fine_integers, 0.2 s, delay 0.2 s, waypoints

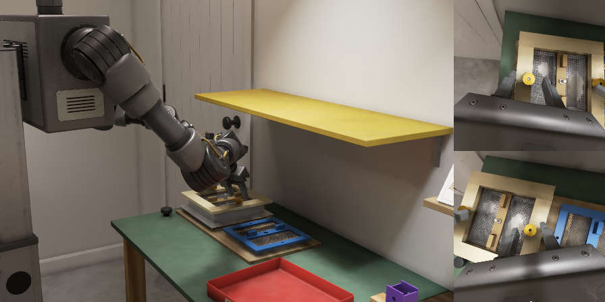R 613 -57 875, 50 19 -85, 35 -94 0, 44. L 633 121 877, 51 -13 -85, -24 -97 0, 54. Base. Camera -462 -1445 1456, 58 78 -24, 80 -60 0
61286,-5735,87527,-28774,-5242,-8321,4364,63254,12069,87651,29371,-3661,8408,5367,0,0,0

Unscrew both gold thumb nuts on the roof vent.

61323,-5704,87539,-28774,-5240,-8322,4364,63301,12036,87662,29363,-3666,8405,5367,87,0,0
